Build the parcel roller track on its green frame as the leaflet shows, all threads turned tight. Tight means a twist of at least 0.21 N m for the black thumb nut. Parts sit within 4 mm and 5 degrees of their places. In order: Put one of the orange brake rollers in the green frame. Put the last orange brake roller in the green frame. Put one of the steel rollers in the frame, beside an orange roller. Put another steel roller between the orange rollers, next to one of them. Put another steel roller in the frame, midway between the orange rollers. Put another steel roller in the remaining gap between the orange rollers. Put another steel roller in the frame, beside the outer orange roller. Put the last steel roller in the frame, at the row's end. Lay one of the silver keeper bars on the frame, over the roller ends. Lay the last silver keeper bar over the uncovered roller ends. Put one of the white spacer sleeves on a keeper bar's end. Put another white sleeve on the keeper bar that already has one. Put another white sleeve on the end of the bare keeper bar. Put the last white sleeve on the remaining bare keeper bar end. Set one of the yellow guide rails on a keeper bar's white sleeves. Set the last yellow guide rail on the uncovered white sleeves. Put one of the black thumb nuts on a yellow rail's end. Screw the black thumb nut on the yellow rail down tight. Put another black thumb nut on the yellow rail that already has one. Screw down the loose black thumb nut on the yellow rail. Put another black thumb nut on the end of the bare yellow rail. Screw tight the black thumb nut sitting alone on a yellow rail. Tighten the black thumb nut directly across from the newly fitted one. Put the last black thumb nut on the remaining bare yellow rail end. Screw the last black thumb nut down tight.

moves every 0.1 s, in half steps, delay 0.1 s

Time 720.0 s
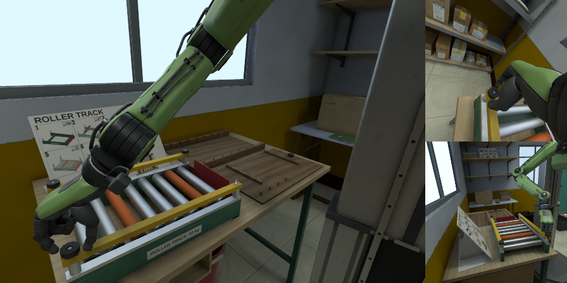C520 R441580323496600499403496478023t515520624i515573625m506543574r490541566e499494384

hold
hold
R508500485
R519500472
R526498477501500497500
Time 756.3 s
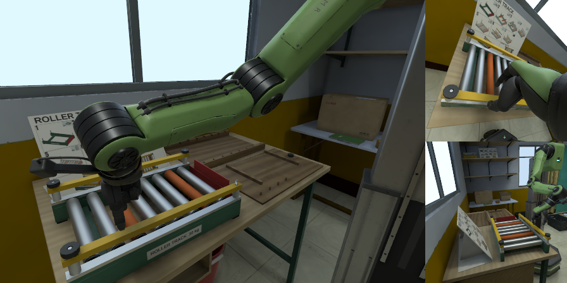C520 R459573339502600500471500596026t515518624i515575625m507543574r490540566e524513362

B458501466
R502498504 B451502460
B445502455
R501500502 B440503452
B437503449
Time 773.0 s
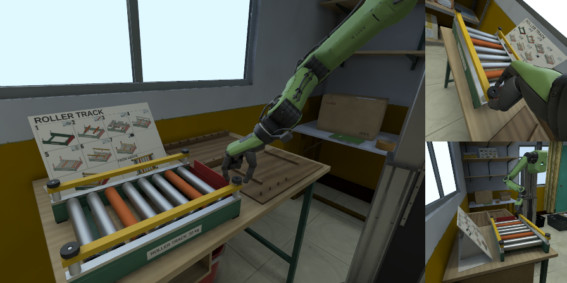C520 R521580390498600500401498512023t515521624i515573625m507543568r490542560e584505445

Rm499500504r500499505
Rm500501503
hold
hold
R512496505500500500500
R524494510499500498500
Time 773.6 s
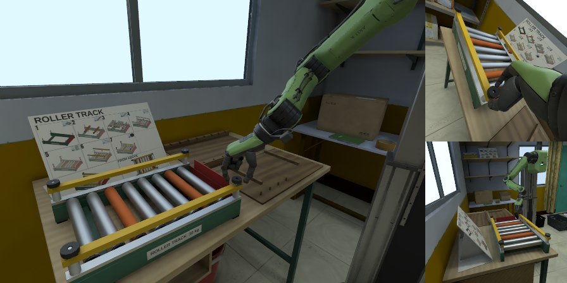C520 R521580390498600500401498512024t515520624i515574625m507544574r490540566e584505445

R526496511
R526498507501500497500
R526500502501500497500
R525500496498500496500
R524500490498500496500i501496500
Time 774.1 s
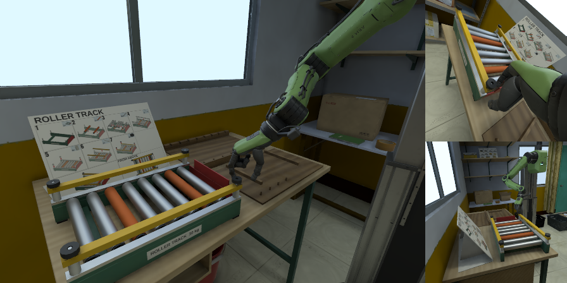C520 R527579392500600500401500513025t515520624i514577626m507544574r490540566e586502449

R520500483i501494500
R515498476499500498500i502493500
R506500469499498498500i502492499
R497500465i502494499
R490502469i502500500
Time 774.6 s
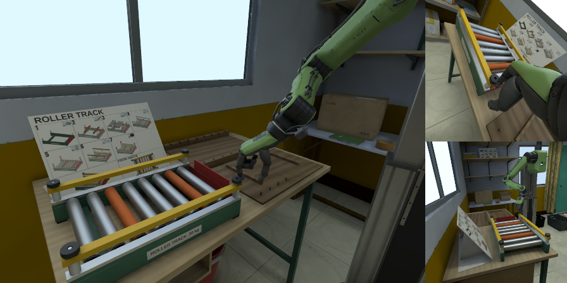C520 R532579389502600500401502514022t515520624i514570625m507544574r490540566e588505448

R484504479i501504501
R480504488i500506501
R478504496501500502500i500508502
R474504502501500502500i499511502
R476504510502500504500i498513502
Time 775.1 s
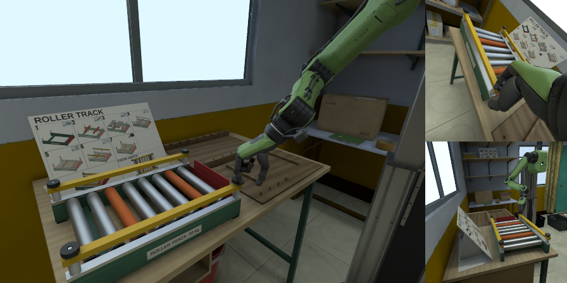C520 R528579384502600499401502512019t515520624i517564624m507544574r490540566e588508443

R479504520i498514501
R485504528501502502500i498512501
R494502531501502502500i497507500
R502500526i498501500
R507498517i500495500
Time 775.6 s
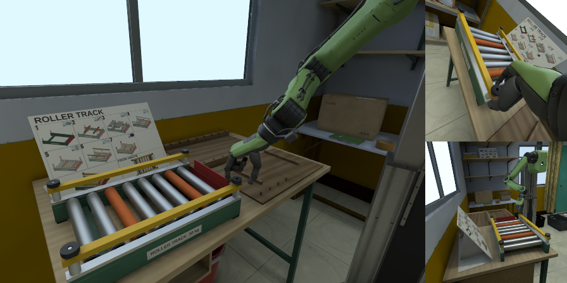C520 R524579388499600500401499513027t515520624i515580626m507544574r490540566e585506445

R514500513i501494500
R516500509499500498500i501495499
R522500507i500495499
R524498499501500497500
R525498491501500497500i501493500
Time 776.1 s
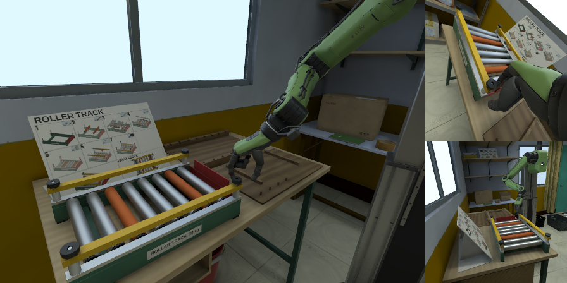C520 R527579392500600500401500513026t515520624i514579625m507544574r490540566e586502449

R520498483498500496500i501493500
R515500476i502492500
R507500471499498498500
R497500470
R489502472i501501500
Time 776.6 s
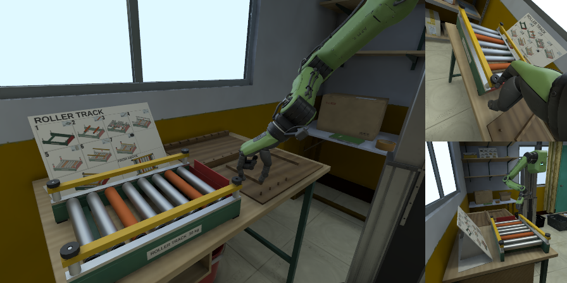C520 R532579389502600500401502513021t515520624i515569625m507544574r490540566e588505448

R484502479i501504500
R479502486i500507500
R477504494501500502500i500509501
R475504500499500503500i499512502
R476504510502500504500i498514502
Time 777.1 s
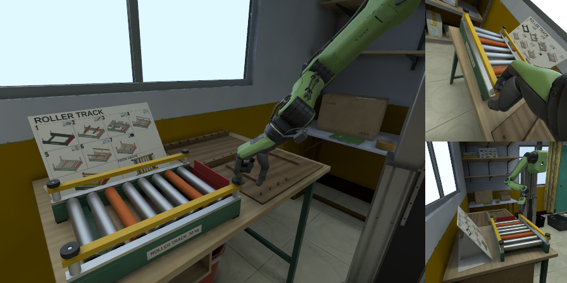C520 R528579384502600500401502513019t515520624i517564623m507544574r490540566e588508443

R479504520502500504500i498515502
R485504526i498513501
R494502531501502502500i497507500
R501500524i498499500
R508498516i500494500
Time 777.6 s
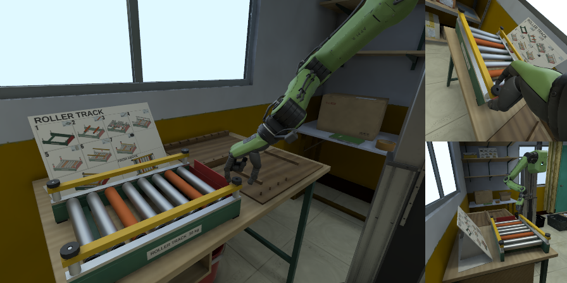C520 R524580388499600500401499513027t515520624i515581626m507544574r490540566e586506445

R514498513i501493500
R517498511
R522500507501500497500i501495500
R524500499500500496500
R524500490i501493499
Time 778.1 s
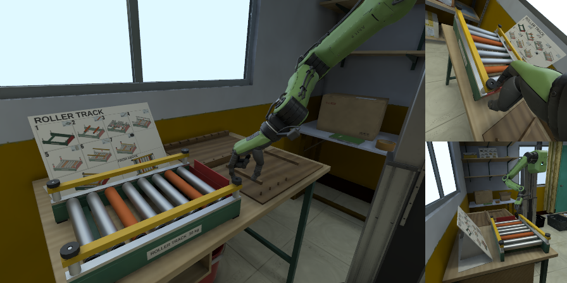C520 R527579392500600500401500513026t515520624i515578626m507544574r490540566e586502449

R520500483498500496500i501492499
R514500475
R507500471499498498500i502494499
R497500470i502498500
R489502472i501501501
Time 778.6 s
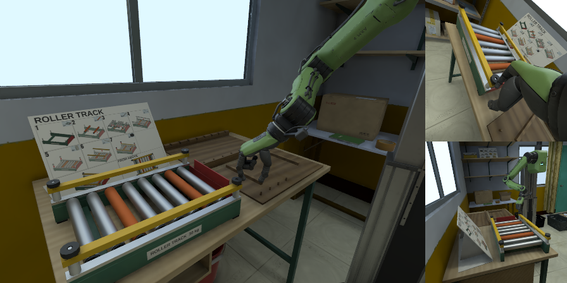C520 R532579389503600500401503513021t515520624i515569624m507544574r490540566e588505448

R484504479i500504501
R479504486i500507501
R477504494501500502500i500509501
R476502501499500503500i499512502
R476502510502500504500i498514502
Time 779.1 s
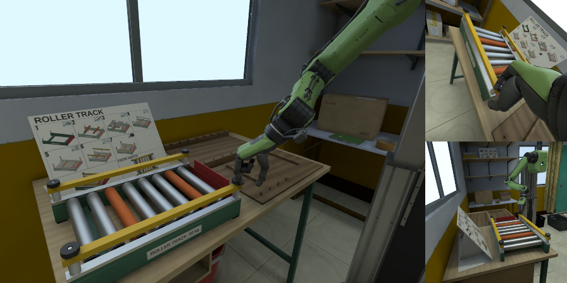C520 R528579384502600500401502513019t515520624i517564624m507544574r490540566e588509443

R479504520502500504500i497515502
R485504526i497513501
R493502529501502502500
R498500517i499500500
Ri500494500
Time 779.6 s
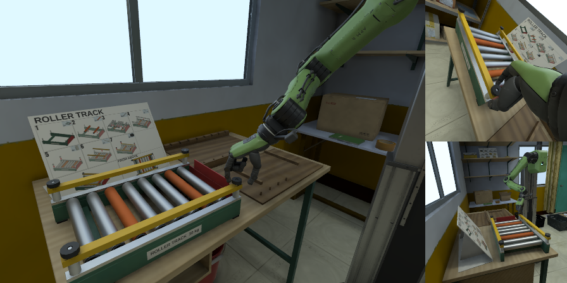C520 R524580388499600500401499513027t515520624i514581626m507544574r490540566e586506445

Ri501493499
hold
Ri501496499
Ri500496500
R504498503i500496500
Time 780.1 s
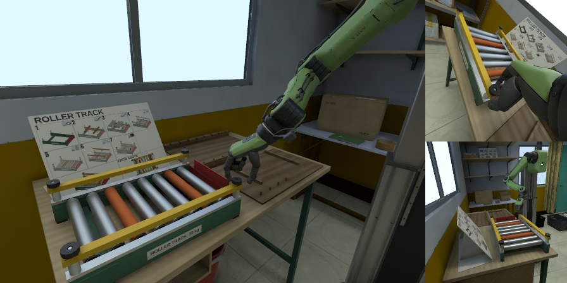C520 R523580389499600500401499513025t515520624i515576625m507544574r490540566e585505445

R508498511i500495500
R513500516i501495500
R520500517i501494500
R524500510499500498500i501493499
R524500503501500497500
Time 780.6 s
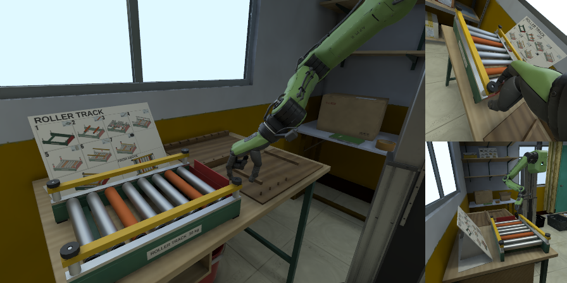C520 R525580391499600500401499513026t515520624i515577626m507544574r490540566e586503448

R524498494501500497500i501492499
R522498486500500496500
R518498479
R511498474
R503500471499498498500
